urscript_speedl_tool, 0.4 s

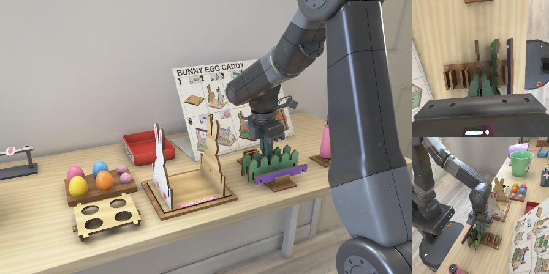R 181 435 854, 15 99 7, 43 0 -90, 5. Base. Camera 1269, 0 40 92, 100 -1 0

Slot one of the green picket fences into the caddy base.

speedl(in_tool([0.005, -0.021, -0.127, 0.00, 0.00, 0.00]), a=5)
rq_move(255)
set_base([0.000, 0.000, 0.000])
